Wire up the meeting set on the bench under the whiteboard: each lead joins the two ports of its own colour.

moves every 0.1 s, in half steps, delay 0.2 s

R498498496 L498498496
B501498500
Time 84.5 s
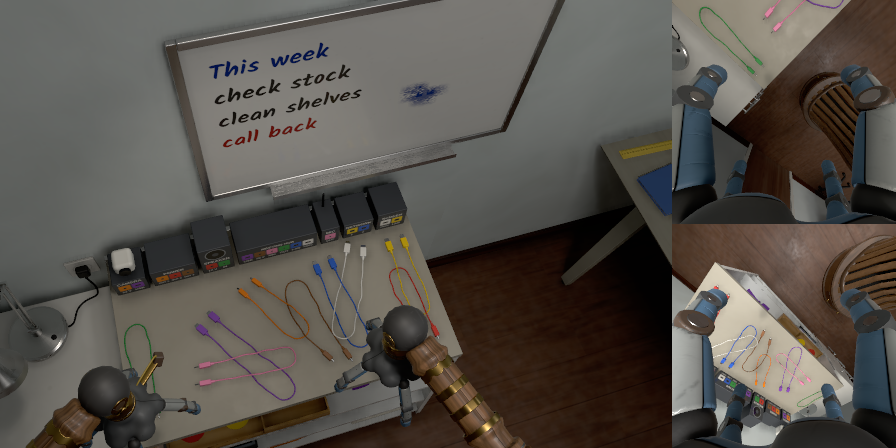C561 R545850351500600500405500468195t500390679i609500679m500609679r391500679e604786265 L419847319500600500595500533195t500610679i610500679m500390679r390500679e360783233

R500498498 B502494500
B503488500
L504500500 B505481500
B508474499
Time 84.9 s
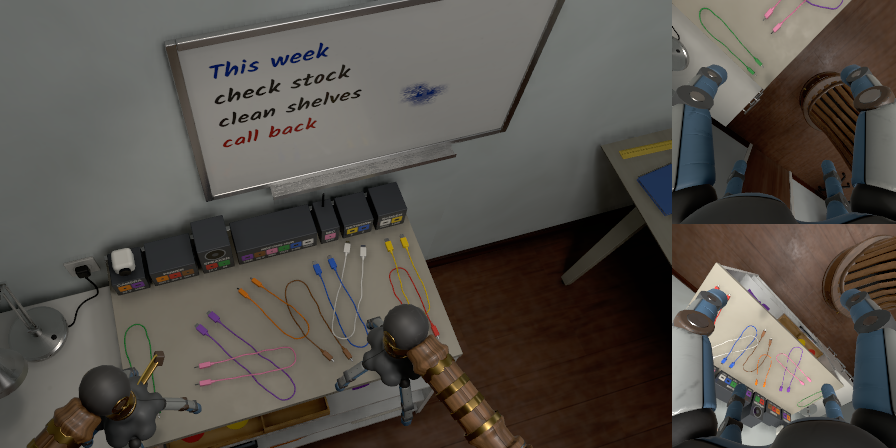C561 R548850353500600500405500468195t500390679i609500679m500609679r391500679e607786267 L421847321500600500595500533195t500610679i610500679m500390679r390500679e362783235

B510469499
B511464499
B512460499
B513456499
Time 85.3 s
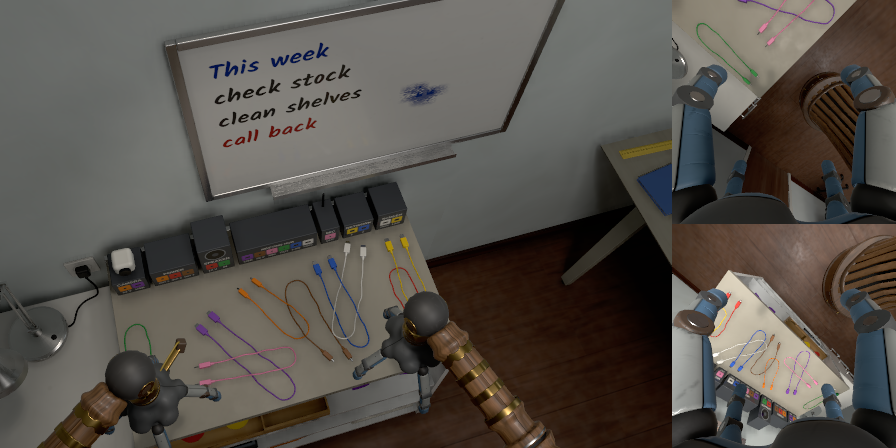C561 R561850362500600500405500468195t500390679i609500679m500609679r391500679e618786275 L434847331500600500595500532195t500610679i610500679m500390679r390500679e374783243

B514452499
B515448499
B516445499
B517443498
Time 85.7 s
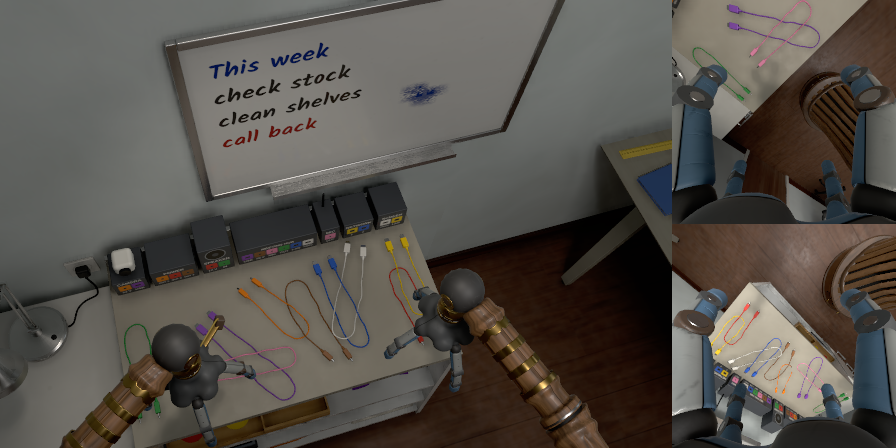C561 R581850375500600500405500468195t500390679i609500679m500609679r391500679e637786287 L454847344500600500595500532195t500610679i610500679m500390679r390500679e392783256

B517442498
B517442499
L498498496 B517442499
R497496494 B518442499
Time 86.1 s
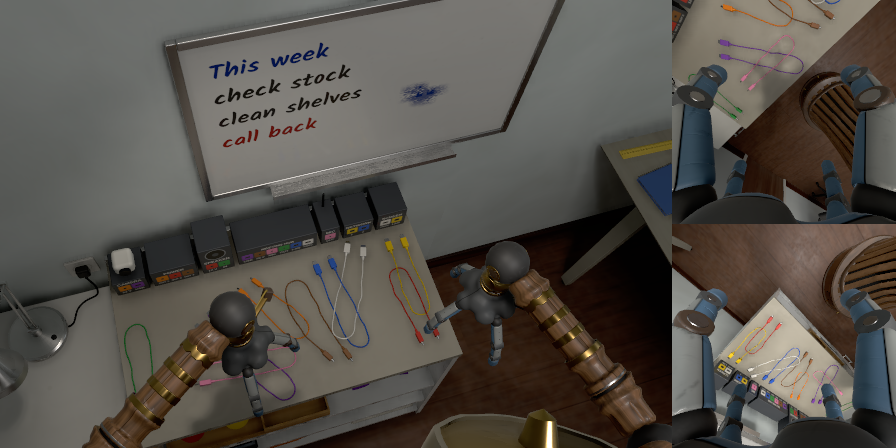C561 R604850391500600500405500469195t500390679i609500679m500609679r391500679e659786302 L477847360500600500595500532195t500610679i610500679m500390679r390500679e414783273

B517443499
B516445499
B515447498
B515451498
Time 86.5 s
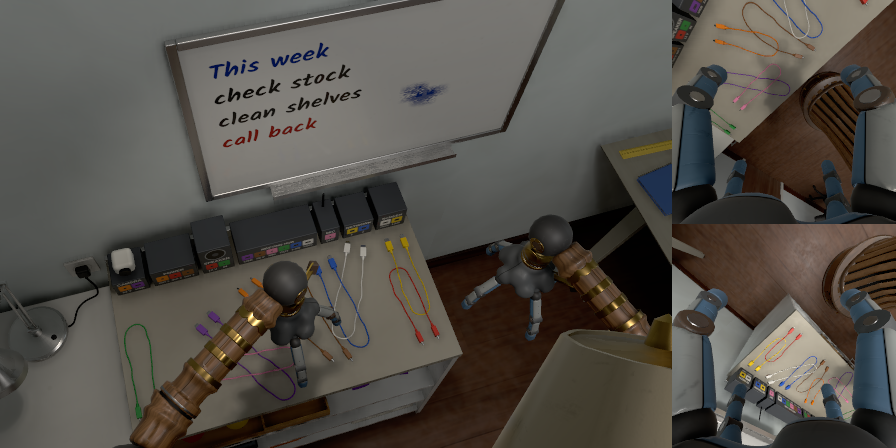C561 R627850406500600500405500469195t500390679i609500679m500609679r391500679e682786317 L499847375500600500595500531195t500610679i610500679m500390679r390500679e436783288

B514455499
B512459499
B511463499
B510469499
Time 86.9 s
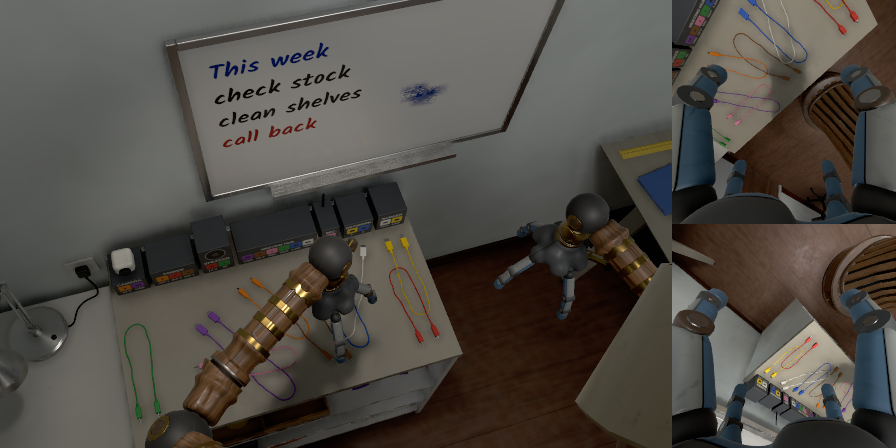C561 R644850417500600500405500469195t500390679i609500679m500609679r391500679e700786328 L517847387500600500595500531195t500610679i610500679m500390679r390500679e454783301

B508474500
B506480500
B504486500
B502492499
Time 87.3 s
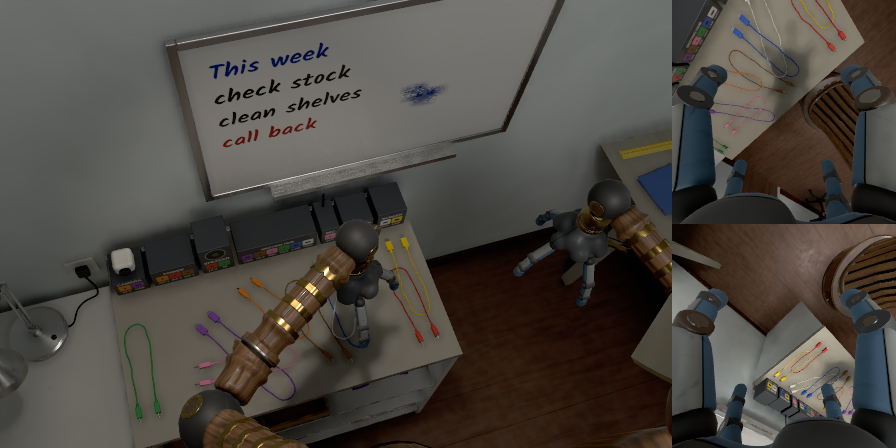C561 R654850424500600500405500469195t500390679i609500679m500609679r391500679e710786336 L526847394500600500595500531195t500610679i610500679m500390679r390500679e465783308

hold
hold
hold
hold
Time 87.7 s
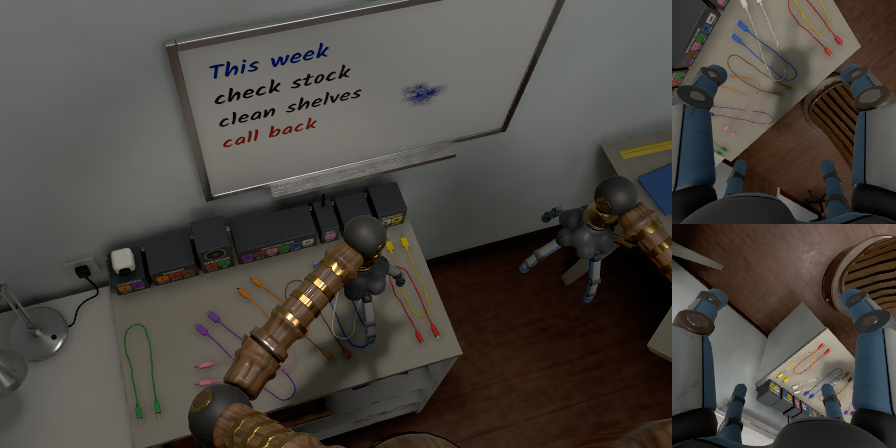C561 R655850424500600500405500470195t500390679i609500679m500609679r391500679e712786336 L527847394500600500595500531195t500610679i610500679m500390679r390500679e466783309

hold
E501500
E514497
E541491
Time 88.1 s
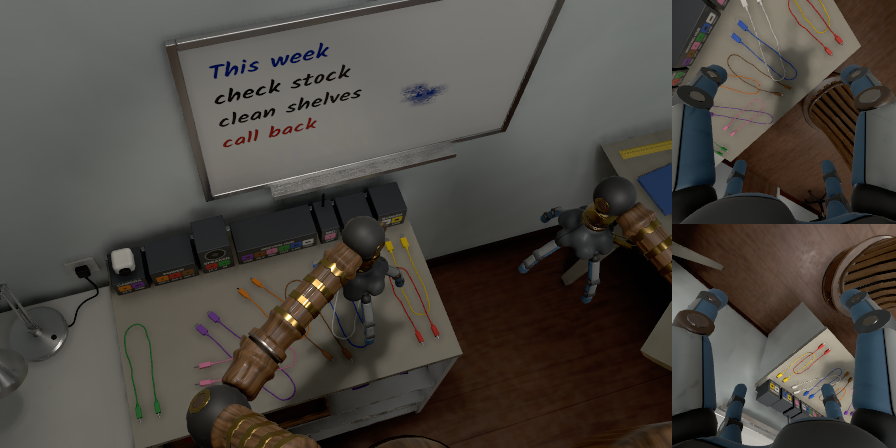C561 R655850424500600500405500470195t500390679i609500679m500609679r391500679e712786336 L527847395500600500595500531195t500610679i610500679m500390679r390500679e467783310

E575483
E603477
E617474
E612475
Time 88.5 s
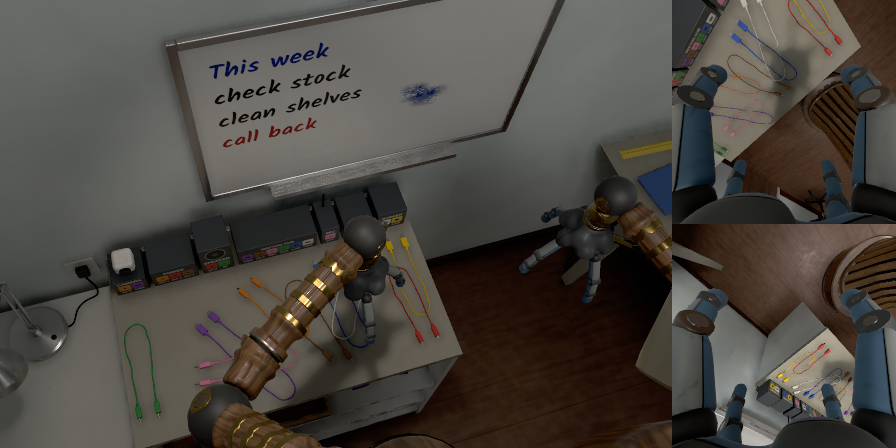C561 R655850424500600500405500470195t500390679i609500679m500609679r391500679e712786336 L527847394500600500595500531195t500610679i610500679m500390679r390500679e467783310

R499498498 E590480
E556488
hold
hold
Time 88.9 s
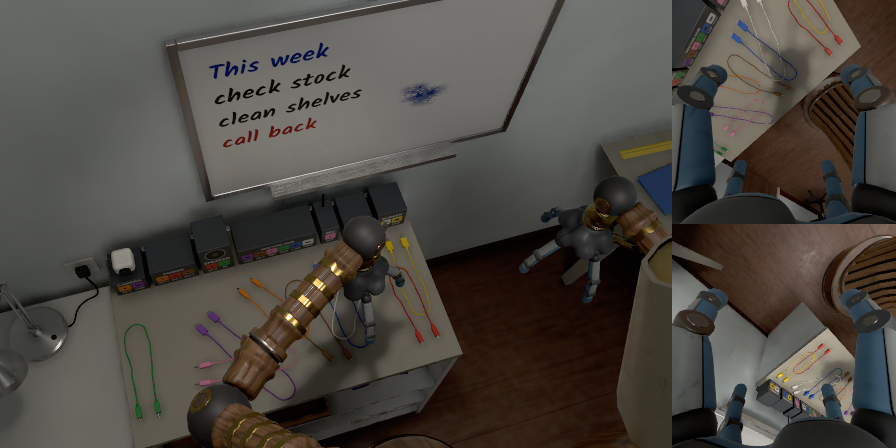C561 R655850424500600500405500470195t500390679i609500679m500609679r391500679e712786336 L527847395500600500595500531195t500610679i610500679m500390679r390500679e467783310

hold
hold
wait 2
R493482510502496504500 L484480499507506505500t500497500i497500500m500503500r503500500
R488464524501490508500 L467458502512512511500t500492500i492500500m500508500r509500500
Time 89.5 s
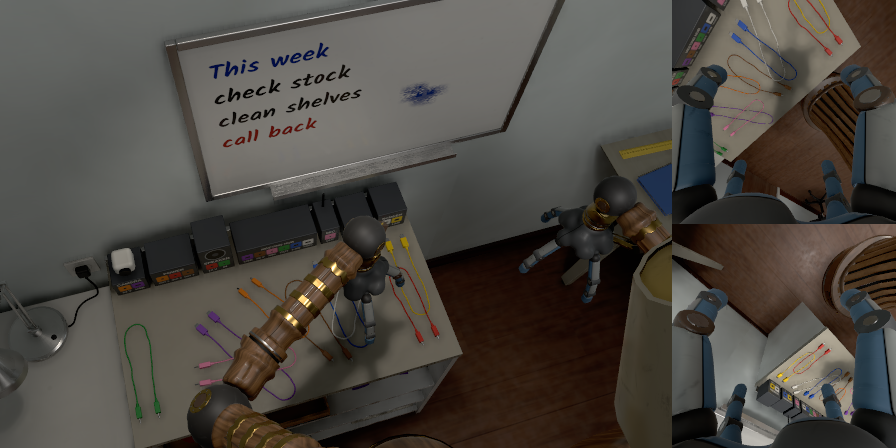C561 R655850424500600500405500470195t500390679i609500679m500609679r391500679e712786336 L527847394500600500595500531195t500610679i610500679m500390679r390500679e467783310

R484452533502486511500 L458446505515516513500t500488500i488500500m500512500r512500500
R480448540502486514500 L452442506519520515500t500490500i489500500m500511500r511500500e455460495
R480442547503484517500 L447438507520522517500t500492500i489500500m500511500r511500500e450454492
R478438553505480518500 L444438507522522518500t500495500i489500500m500511500r511500500e450456487
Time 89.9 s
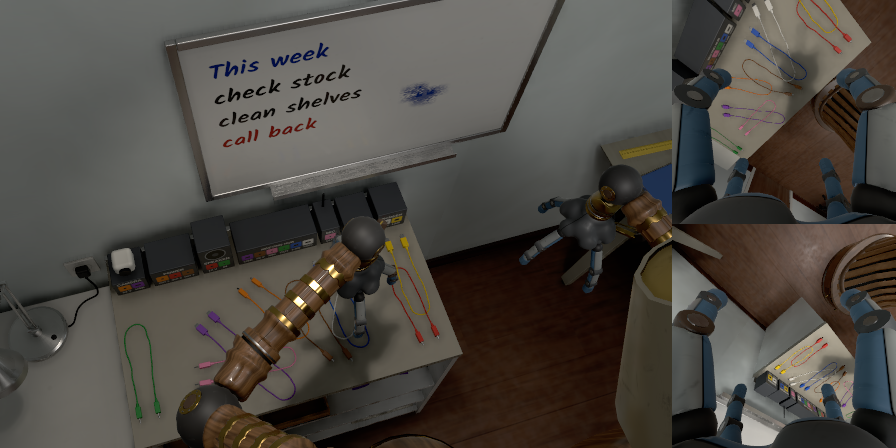C561 R651841432492600501408493461195t500390679i609500679m500609679r391500679e713782343 L518836396491599512598507519176t500598679i598500679m500402679r402500679e458777308

R474436558505478518500 L445440508522522518500t500495500i489500500m500511500r511500500e451456483
R475436560503478519500 L445442508522522518500t500494500i489500500m500511500r511500500e453454480
R475438563504478522500 L444446507521520519500t500493500i489500500m500511500r511500500e453454472
R474442565506478523500 L442448506522520518500t500492500i489500500m500511500r511500500e455456466
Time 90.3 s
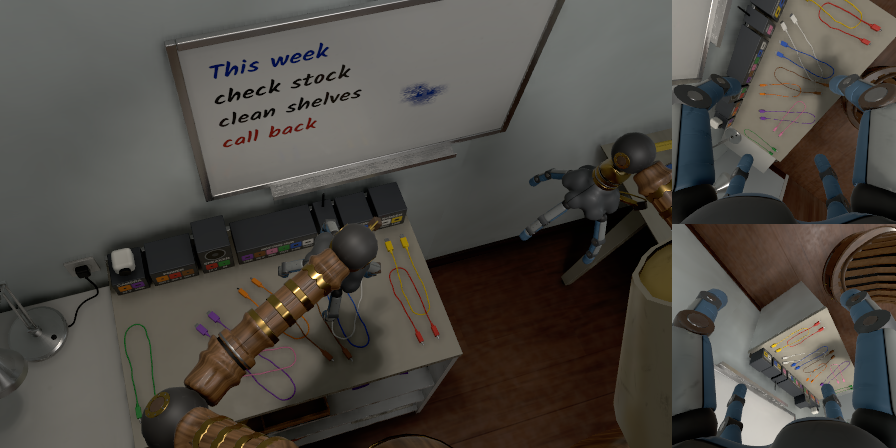C561 R646827445478598500418481446195t500390679i609500679m500609679r391500679e713775355 L506822400481593531598519504156t500591679i585500679m500415679r415500679e447767303

R474446565507476522500 L444450507522522518500t500491500i489500500m500511500r512500500e454456461
R473450564505476521500 L444452507522522518500t500491500i488500500m500512500r512500500e458456456
R473456559505480521500 L442456506522522518500t500491500i488500500m500512500r512500500e461458451
R477464554505482518500 L442460506522522518500t500491500i488500500m500512500r512500500e465460446
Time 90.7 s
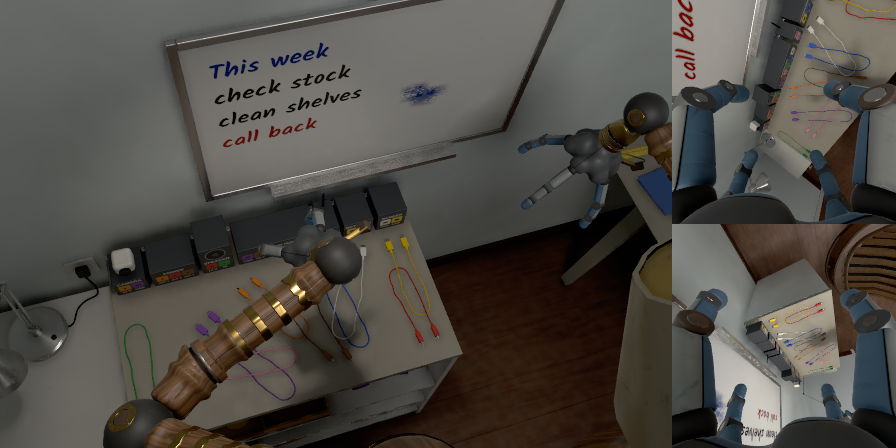C561 R639815460462592497434470431195t500390679i609500679m500609679r391500679e710766368 L493811403475583550594533492132t500580679i572500679m500428679r429500679e437757294

R481472545504484515500 L444460507523522519500t500491500i488500500m500512500r512500500e467460443
R484476537505488513500 L444462507523522519500t500489500i488500500m500512500r512500500
R491488520504494508500 L447468507520522517500t500488500i488500500m500512500r512500500
L452472506519518515500t500488500i487500500m500513500r513500500
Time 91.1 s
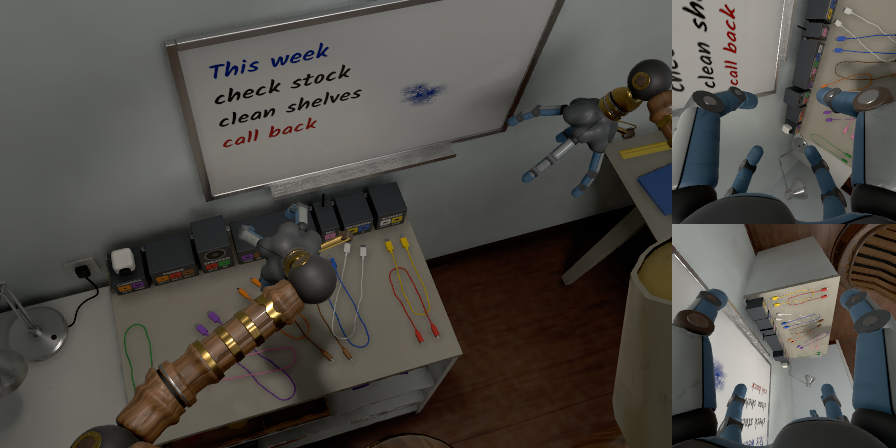C561 R634808472451587493448465422195t500390679i609500679m500609679r391500679e704760378 L480802406474569567586548483106t500568679i557500679m500443679r443500679e429748280

R501498496 L473484501511510508500t500487500i487500500m500513500r513500500
Lt500487500i487500500m500513500r513500500
R501500498500500500500 Lt500487500i487500500m500513500r513500500
L500500500500500500500t500487500i488500500m500512500r507500500
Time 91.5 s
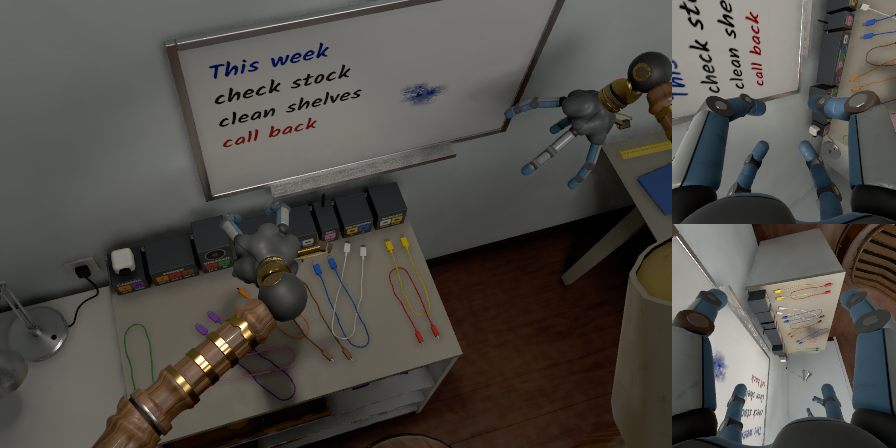C561 R634808472450587494448465422195t500390679i609500679m500609679r391500679e704760378 L474798407476562575581556480075t500552679i542500679m500458679r458500679e427745272

R501498498 Lt500487499i494500499m500506499r506500499
Lt500487499i496500499m500504499r504500499
Lt500498499i494500498m500506498r507500498
R500496493 L502496494t500499500i499500500m500501500r502500500
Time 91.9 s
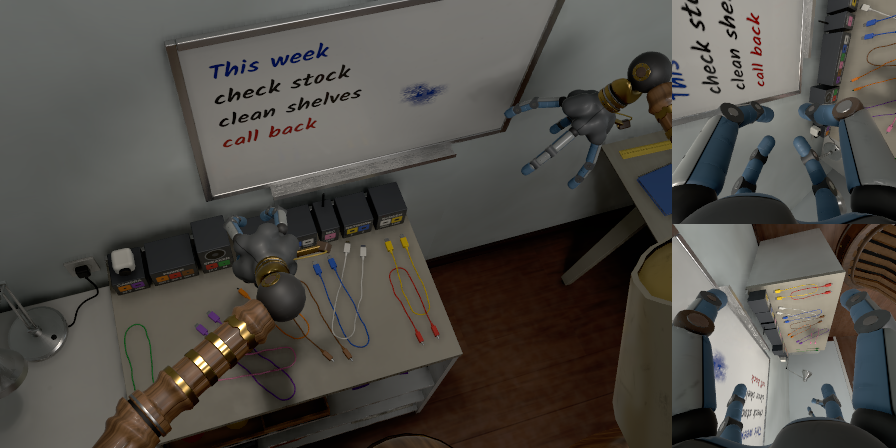C561 R634808473450587493449465422195t500390679i609500679m500609679r391500679e704760379 L474798407476562575581556480050t500538679i532500679m500468679r466500679e427745272

R501496491 L500496493t500499500r499500500
Lt500495499i497500498m500503498r503500498e498494503
Lt500499500i501500500m500499500r500500501
Li499500500m500501500r500500501
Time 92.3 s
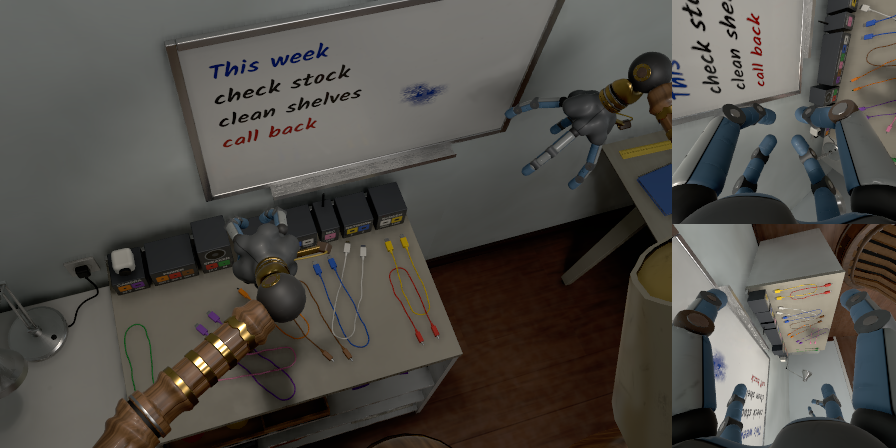C561 R634807472450587493449465422195t500390679i609500679m500609679r391500679e704760378 L474797406476562575581556480043t500533678i530500678m500470678r469500678e427744271

Lt500498499i495500499m500505499r504500499
Lt500499501i502500501m500498501r499500500
R501500496 L501502496t500499500i499500500m500501500r503500499
R501506496e495506507 L501508496t500496498i495500497m500505497r507500497e500510507
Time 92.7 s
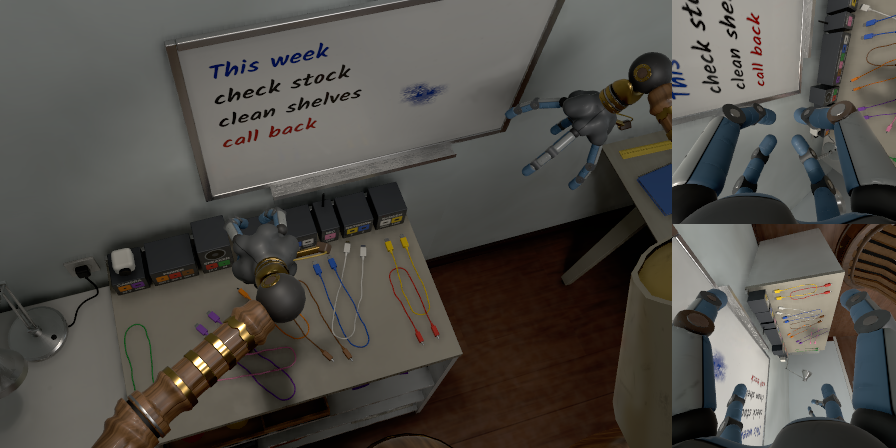C561 R634808472450587493449465422195t500390679i609500679m500609679r391500679e704760378 L474798407476562575581556480039t500531678i527500677m500473677r472500678e427744271

R500514497e497514508 L501514496t500499500i501500500m500499500r499500500e500516507
R500520497e494520508 L501520498t500500501i504500501m500496501r496500501e500522507
R501526498e495524507 L500526500i506500503m500494503e500528507
R500532497e495532507 L500532497e499534504
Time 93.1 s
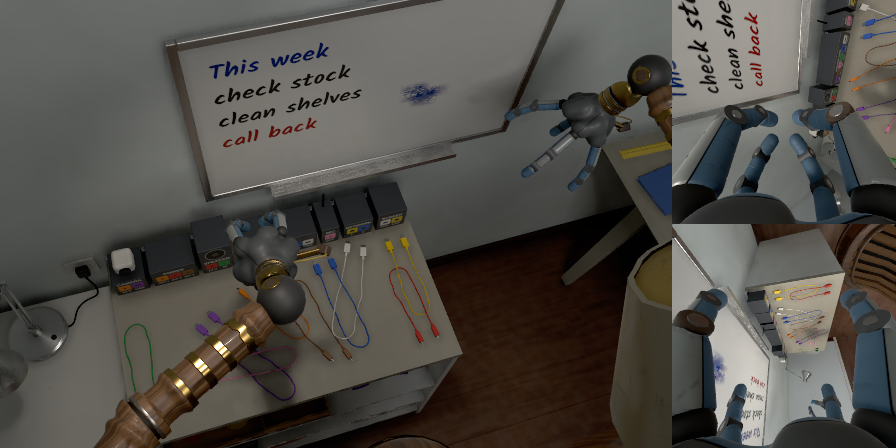C561 R634810472450587494449465422195t500390679i609500679m500609679r391500679e704763378 L474800406476562575581556480036t500530678i526500677m500474677r474500677e427747272

R500536497e494538505 L501538496r499500501e499540504
R500542497e494540505 L500542497e502544504
R501548496e492540504 L500548497e502548504
R501544496e494540505 L500546497e502544504
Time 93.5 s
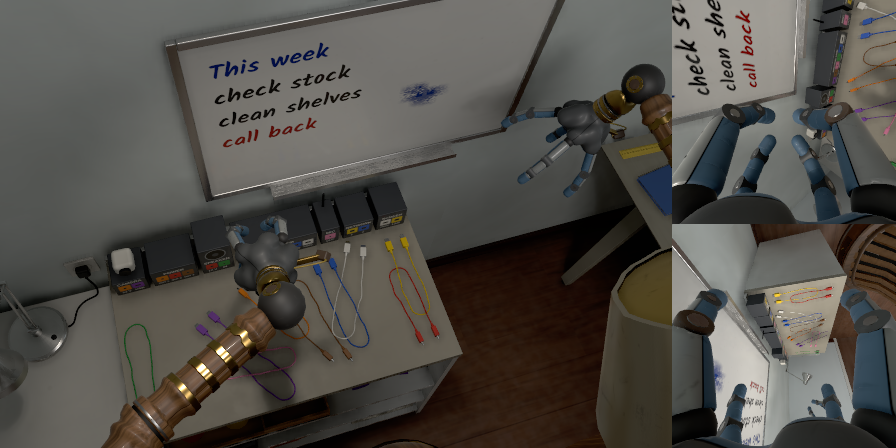C561 R634819472450587493449465422195t500390679i609500679m500609679r391500679e704772378 L474809407476562575581556480042t500531679i531500679m500469679r469500679e427756271

R501540498e494538505 L500540497e501542506
R501536498e495536507 L500536497e501540506
R500536497e495536507 L502536497e501538506
R500538497e494536505 L502538497e501538506
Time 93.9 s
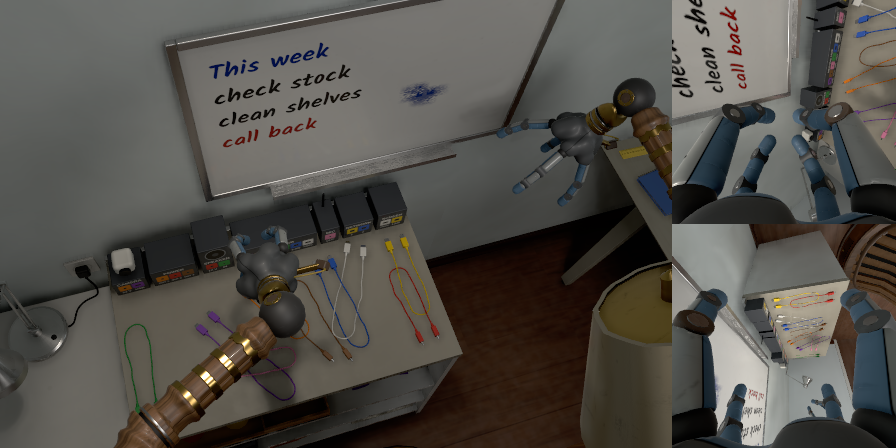C561 R634829472450587493449465422195t500390679i609500679m500609679r391500679e704781378 L474819407476562575581556480042t500531679i531500679m500469679r469500679e427766271

R500536497e494534505 L500536497e501536506
R500532497e495532507 L500534497e499534504
R501532496e495534507 L500534497e498534506
R502534497e495536507 L501534498e500536507
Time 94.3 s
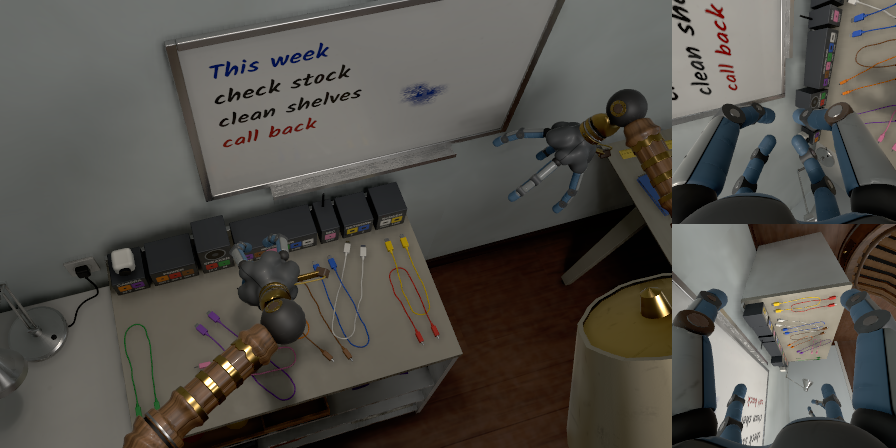C561 R634838472450587493449465422195t500390679i609500679m500609679r391500679e704789378 L474828406476562575581556480042t500531679i531500679m500469679r469500679e427774271

R501538498e495536507 L501536498e501540506
R500538497e495536507 L500538497e501540506
R500536497e495536507 L500538497e499538504
R500534497e495536507 L500536497e499538504
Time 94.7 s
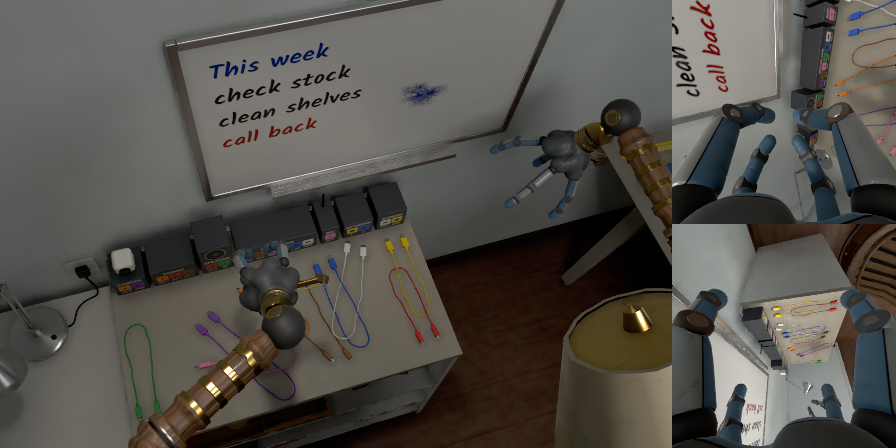C561 R634846472450587493449465422195t500390679i609500679m500609679r391500679e704798378 L474836407476562575581556480042t500531679i531500679m500469679r469500679e427783271

R500538497e494538505 L501540496e501542506
R500540497e494538505 L500540497e501542506
R500538497e495536507 L501536498e501540506
R501536498e495536507 L501536498e501538506
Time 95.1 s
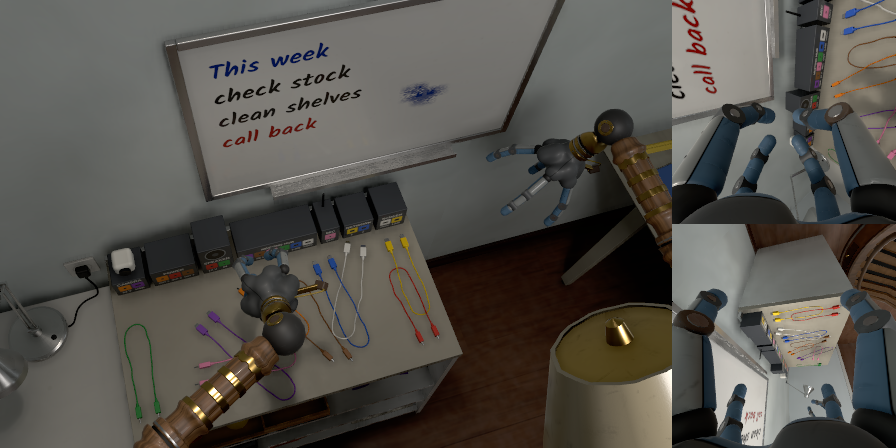C561 R634855472450587493449465422195t500390679i609500679m500609679r391500679e704807378 L474845406476562575581556480042t500531679i531500679m500469679r469500679e427792271

R501536498e495536507 L500536497e499538504
R500536497e495538507 L500536497e499538504
R501538496e495540504 L500540497e501540506
R501538496e495538504 L501540498e501540506
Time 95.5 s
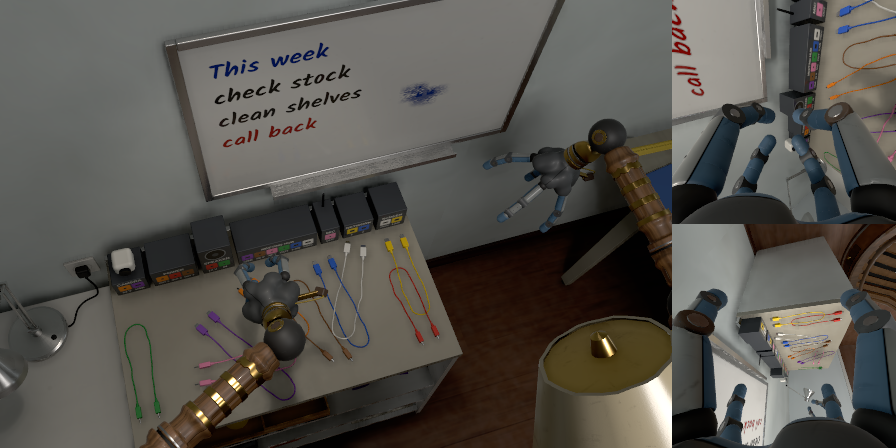C561 R634865472450587493449465422195t500390679i609500679m500609679r391500679e704816378 L474855406476562575581556480042t500531679i531500679m500469679r469500679e427800271

R500536497e495534507 L501536498e501538506
R500534497e495534507 L500534497e499536504
R501534498e495536507 L500536497e499536504
R501536498e495536507 L500538497e499540504
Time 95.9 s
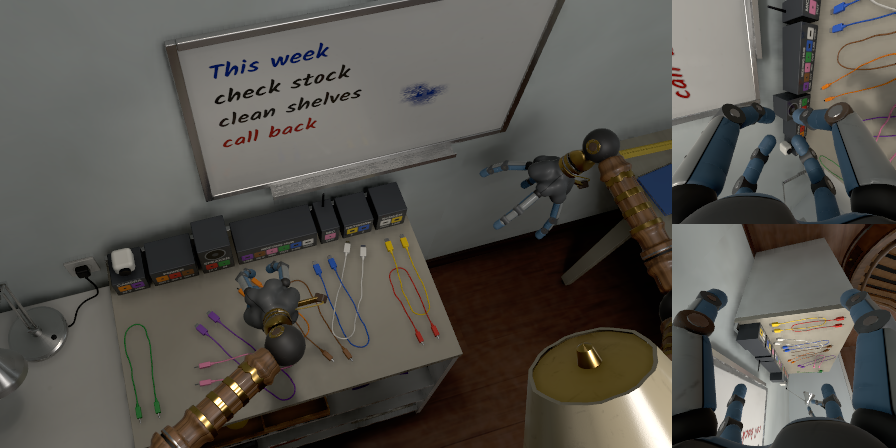C561 R634873472450587493449465422195t500390679i609500679m500609679r391500679e704824378 L474863407476562575581556480042t500531679i531500679m500469679r469500679e427809271

R500538497e495538507 L501540498e501542506
R500540497e494540505 L501540498e501542506
R500538497e494538505 L500538497e499540504
R500536497e497536505 L500536497e499538504
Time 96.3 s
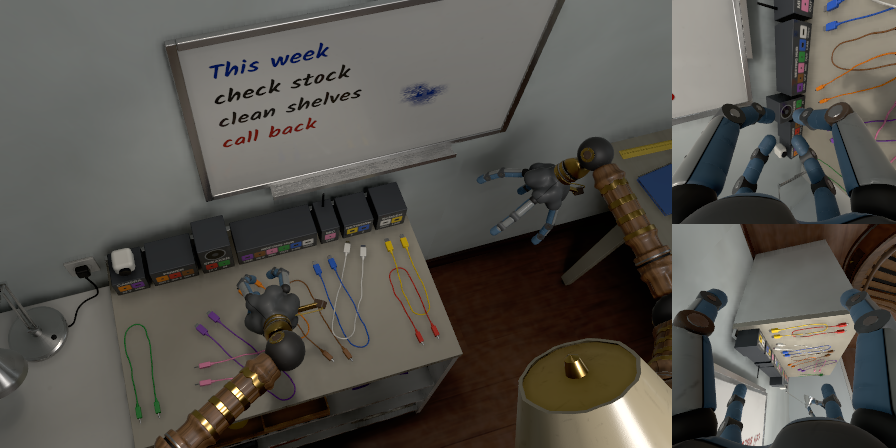C561 R634881472450587493449465422195t500390679i609500679m500609679r391500679e704834378 L474871407476562575581556480042t500531679i531500679m500469679r469500679e427818271

R501534498e497536505 L500534497e499538504
R501536498e495538507 L501536498e499538504
R500540497e494538505 L501540498e501540506
R500538497e495536504 L501540498e502540504
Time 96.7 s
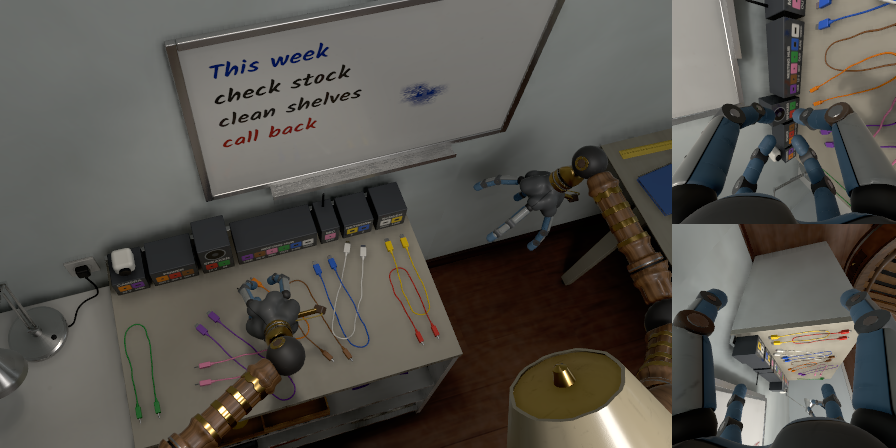C561 R634890472450587493449465422195t500390679i609500679m500609679r391500679e704842378 L474880406476562575581556480042t500531679i531500679m500469679r469500679e427827271

R500534497e497534505 L500534497e500536503
R501534498e497534505 L500534497e499536504
R501534498e497536505 L500536497e499538504
R500532497e497536505 L501534498e499536504
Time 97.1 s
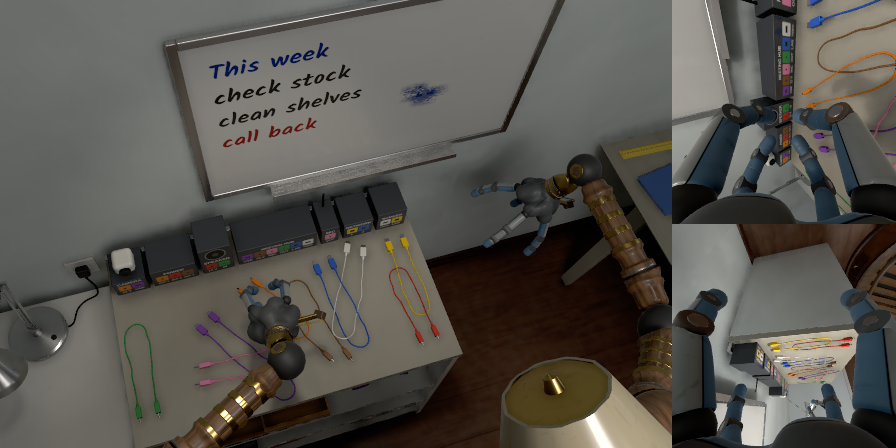C561 R634899472450587493449465422195t500390679i609500679m500609679r391500679e704851378 L474888407476562575581556480042t500531679i531500679m500469679r469500679e427835271

R500528497e498532506 L501528498e498532506
R500522497e498526506 L500520497e498526506
R500514497e497518505 L500514497e499518504
R501506498e495510507 L500510497e499510504
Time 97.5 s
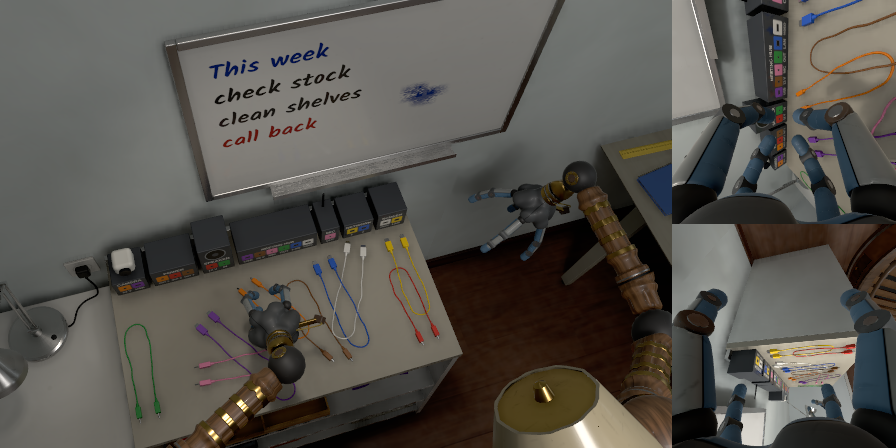C561 R634906472450587493449465422195t500390679i609500679m500609679r391500679e704858378 L474896407476562575581556480042t500531679i531500679m500469679r469500679e427843272

R501502498 Le499504504
hold
R500500497
L501500498
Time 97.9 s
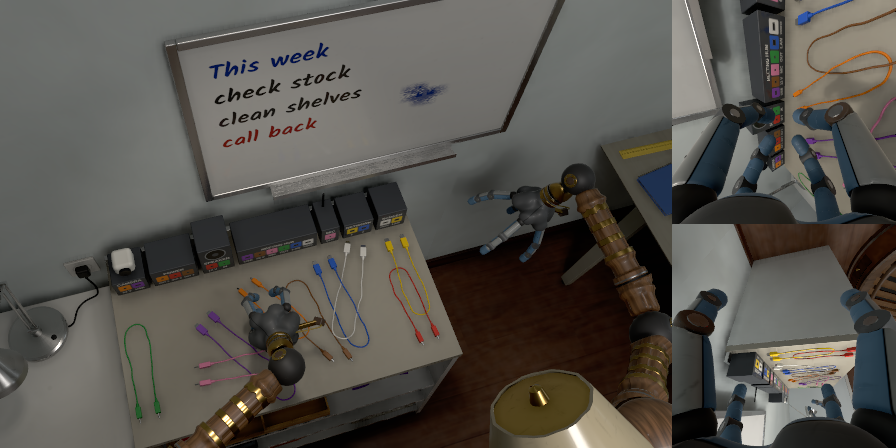C561 R634907472450587493449465422195t500390679i609500679m500609679r391500679e704860378 L474897406476562575581556480042t500531679i531500679m500469679r469500679e427844272

hold
R500500497
R500510497e497510505 L500510497e500512503
R500526497e497524505 L500526497e500528503
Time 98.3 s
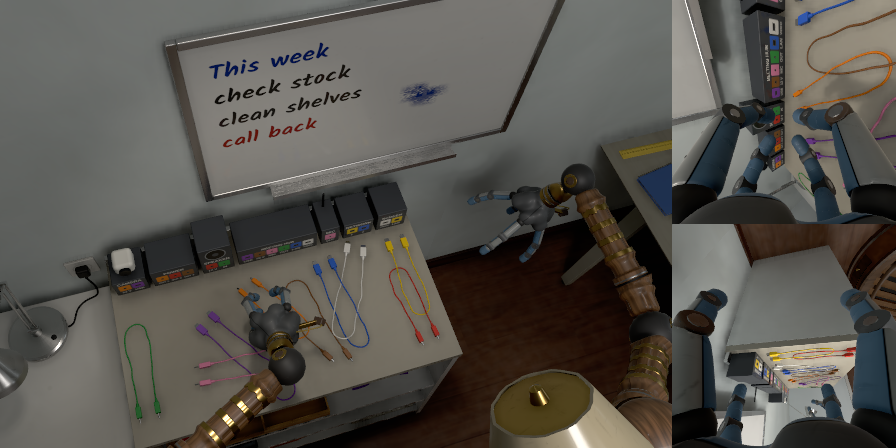C561 R634908472450587493449465422195t500390679i609500679m500609679r391500679e704860378 L474898406476562575581556480042t500531679i531500679m500469679r469500679e427844272

R501534498e497534505 L501536498e500536503
R500528500e495530507 L500530500e499532504
R500514497e495516507 L500516497e500518503
R500502497 L500502497
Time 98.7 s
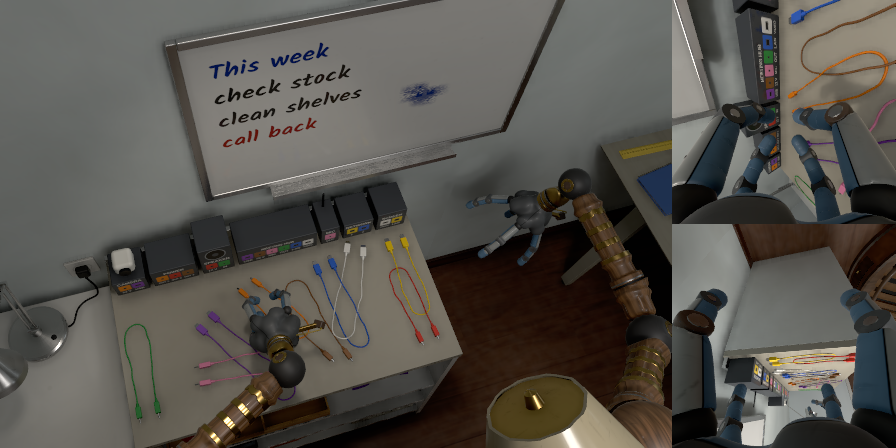C561 R634915472450587493449464422195t500390679i609500679m500609679r391500679e704866378 L474905407476562575581556480042t500531679i531500679m500469679r469500679e427850272

hold
hold
hold
L500508517500486500500t500496500i496500500m500504500r503500500
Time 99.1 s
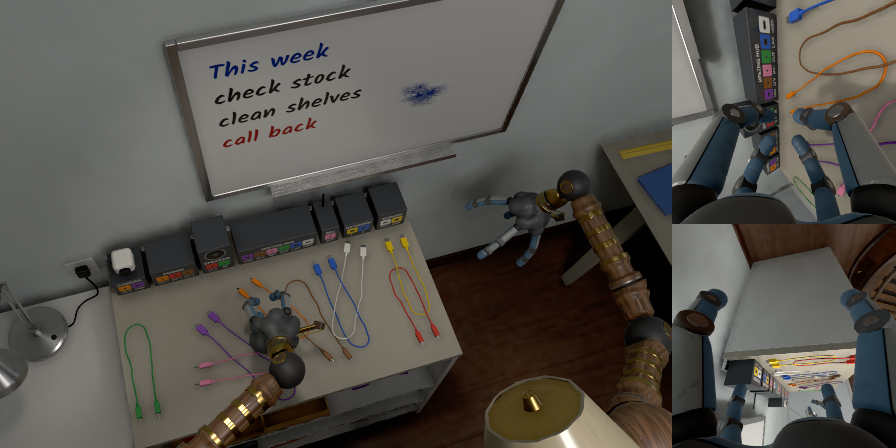C561 R634915472450587493449465422195t500390679i609500679m500609679r391500679e704867378 L474905406476562575581556480042t500531679i531500679m500469679r469500679e427851272

L501514537502472501500t500497499i495500498m500505498r504500498
L502518546502468501500t500498500i498500500m500503500r502500500e538554585
L502518543500468500500t500498499i496500498m500504498r504500498e541546587
L500518542500466500500t500494498i492500497m500508497r508500497e544544587
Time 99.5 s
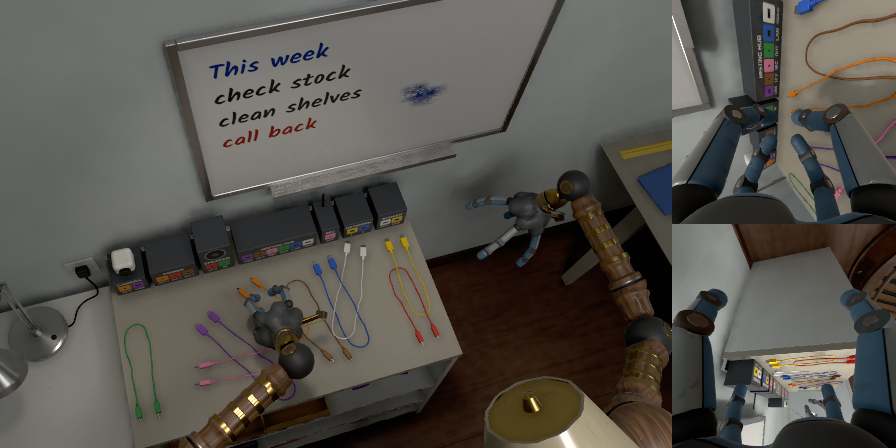C561 R634915472450587493449465422195t500390679i609500679m500609679r391500679e704867378 L473908413464561570583556494036t500528678i527500678m500473678r472500678e432859283

L499520543502466501500t500499500i499500500m500501500r501500500e550542586
L501524544502468501500t500497499i496500498m500505498r504500499e554536584
L498526545502468501500t500503501i505500502m500495502r496500502e556532581
L496530544500468500500t500502501e557528576
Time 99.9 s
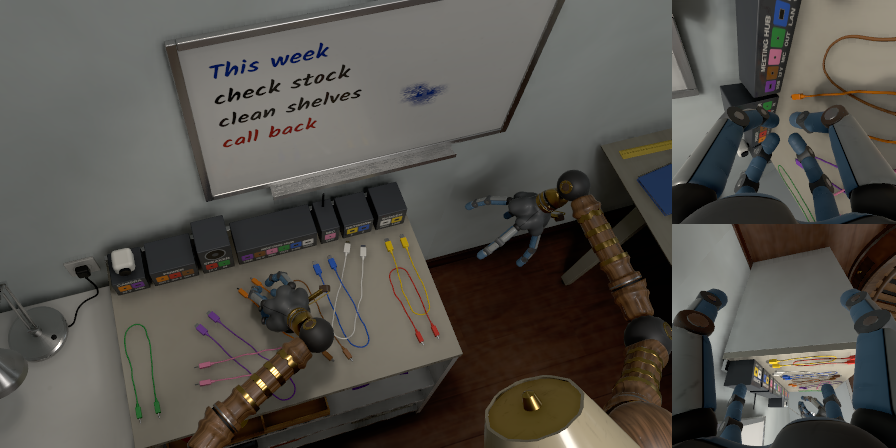C561 R634915472450587493449465422195t500390679i609500679m500609679r391500679e704867378 L472913424446562558582555517028t500525677i523500677m500477677r477500677e442868301

L495534538500472500500i504500502r496500502e553524567
L495532528502480501500t500501501e541516546
L493528517502490501500
L494516508500496500500
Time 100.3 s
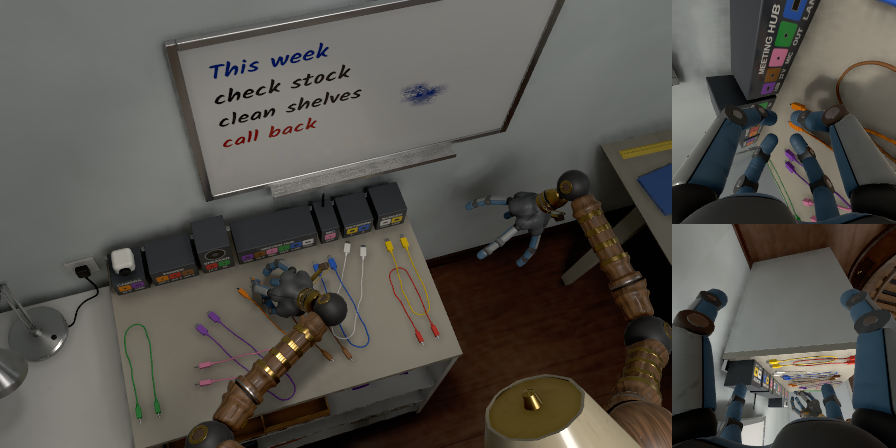C561 R634915472450587493449465422195t500390679i609500679m500609679r391500679e704867378 L471921432436562547577556532035t500527679i527500679m500473678r473500679e453873314

L496506502500498500500
hold
hold
L500500497
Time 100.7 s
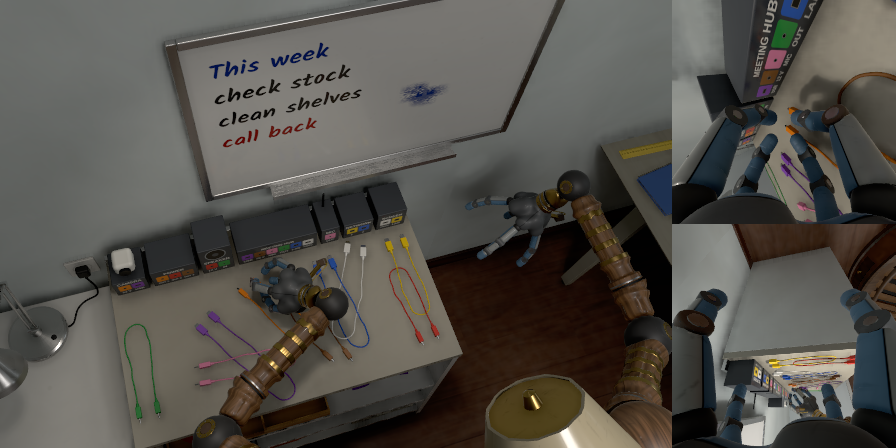C561 R634915472450587493449465422195t500390679i609500679m500609679r391500679e704867378 L470922433436562546576556533035t500527679i527500679m500473678r473500679e455874316

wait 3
L498498499
hold
L498500499
hold
hold
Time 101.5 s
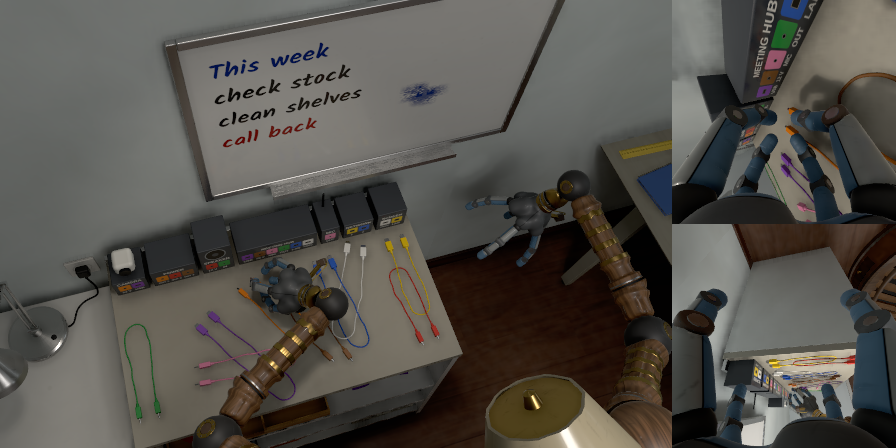C561 R634915472450587493449465422195t500390679i609500679m500609679r391500679e704867378 L470923433436562546576556533035t500527679i527500679m500473678r473500679e455874316

hold
L484510509
L467524519
L467530519500502500500
L476528513e500500503
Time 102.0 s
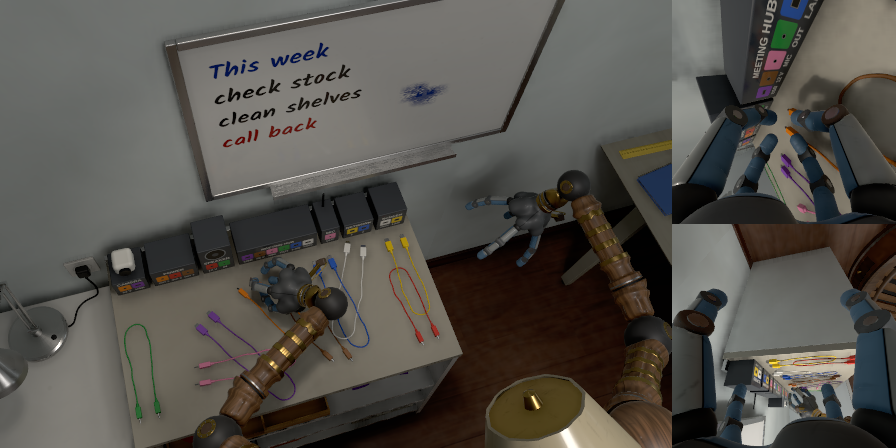C561 R634915472450587493449465422195t500390679i609500679m500609679r391500679e704867378 L468925434436562546576556533035t500527679i527500679m500473678r473500679e455874316

L488522504e502500504
L496514499e503502502
L498508499
Lt500497500i498500500m500502500r502500500
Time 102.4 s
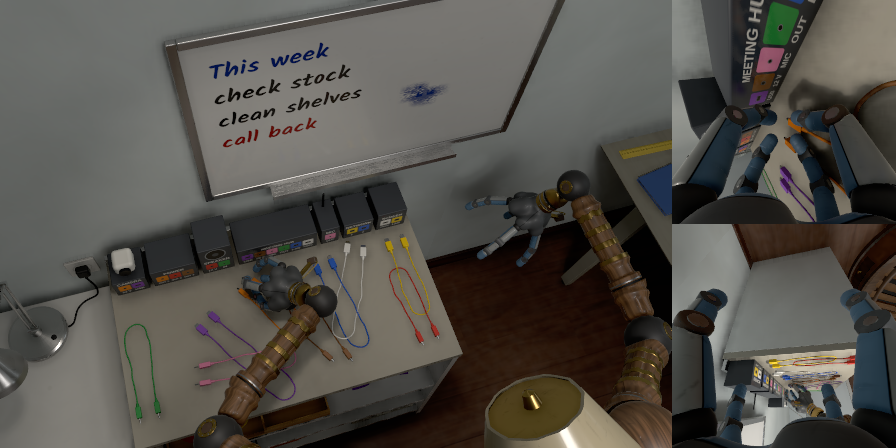C561 R634915472450587493449465422195t500390679i609500679m500609679r391500679e704867378 L464931437436562546576556532035t500527679i527500679m500473678r473500679e455875316

L500502497t500495500i492500500m500508500r505500500
Li496500500m500509500
L498502499t500495500i495500500m500505500r505501500
L498502499t500495500i495500500m500504500r505501500
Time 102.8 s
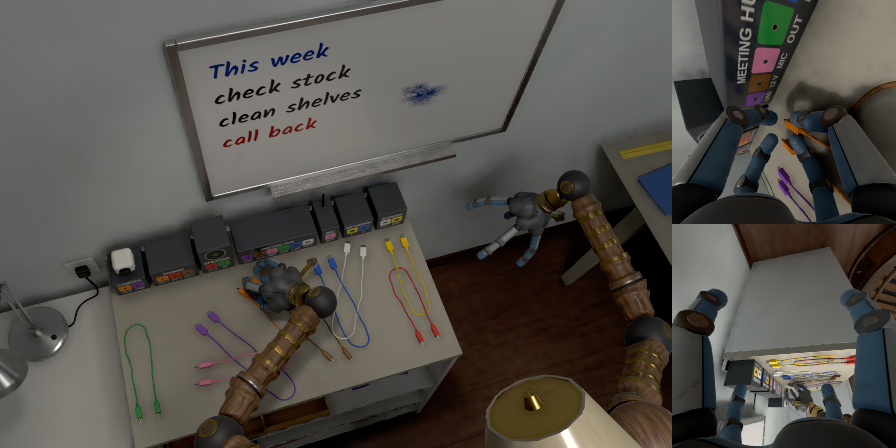C561 R634915472450587493449465422195t500390679i609500679m500609679r391500679e704867378 L464931437436562546577556532025t500523679i522500679m500478679r477499679e455875316

L500502497t500499499i498500499m500502499r501501499
Lt500497498i495500497m500506497r506501497
Li496500497m500506497
Lt500496498i496500498
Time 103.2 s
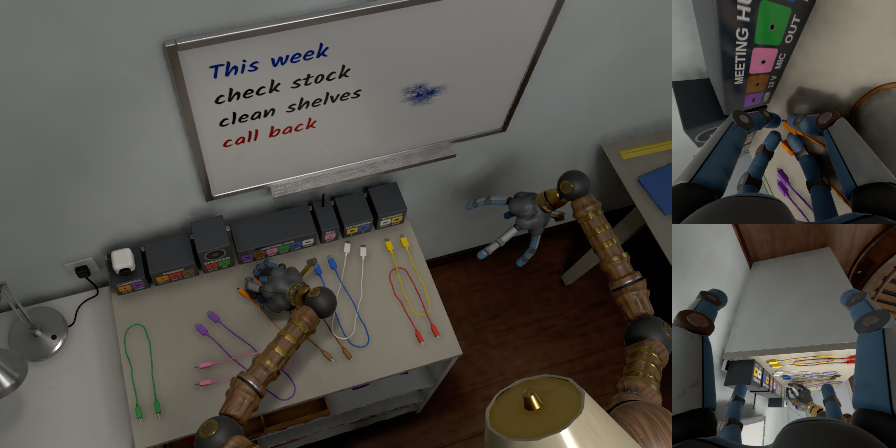C561 R634915472450587493449465422195t500390679i609500679m500609679r391500679e704867378 L464932437436561546577556532019t500520679i519500678m500482678r479499679e455875316

L498492499m500503499
L500486497r504503498
L498478496
L500474497
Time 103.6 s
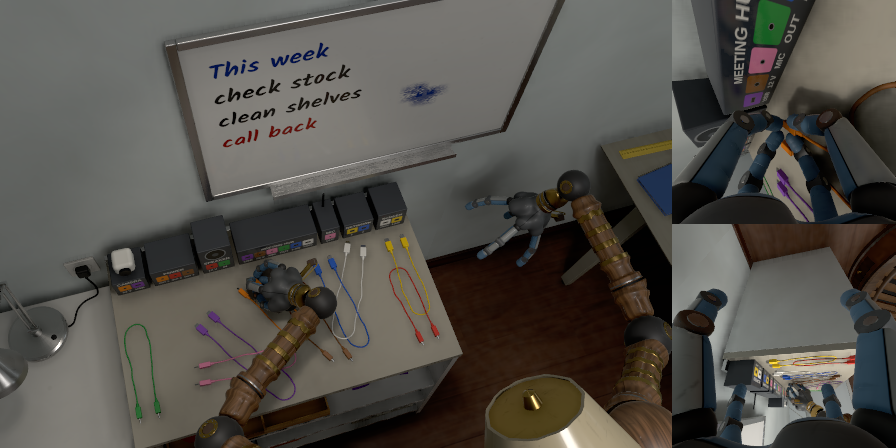C561 R634915472450587493449465422195t500390679i609500679m500609679r391500679e704867378 L464931437436562546577556532012t500519678i515500676m500487676r481498678e455875316

L498472499e494488508
L498474499e494486508
L498482499
hold
